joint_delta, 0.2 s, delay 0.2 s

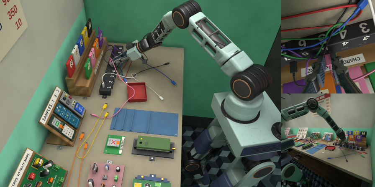R joints 61 66 -8 79 -79 -43 48, 477 -589 65, 77 -23 -59, 29 96 0, 15. Torso joints 398. Base. Camera 547 647 1044, -13 -69 -71, -98 18 0

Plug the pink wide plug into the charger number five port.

R494518495483486511518485 T499 B500500500
